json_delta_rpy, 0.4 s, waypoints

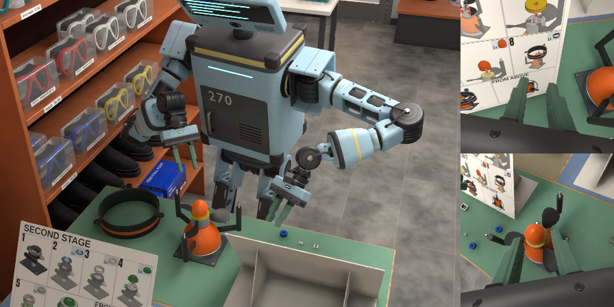R 419 30 295, 41 53 -74, 79 -62 0, 36. L 411 326 202, 64 -18 -74, -25 -97 1, 24. Base. Camera 1529 845 1259, -71 -43 -56, -51 86 -1

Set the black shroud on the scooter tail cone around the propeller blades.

{"right": {"position": {"x": -30.4, "y": -98.5, "z": -14.0}, "rotation": {"roll": -1.2, "pitch": 1.0, "yaw": -2.1}}, "left": {"position": {"x": -0.3, "y": -0.4, "z": 0.0}}, "base": {"forward": -0.2, "left": 0.1, "turn_left": 0.0}}
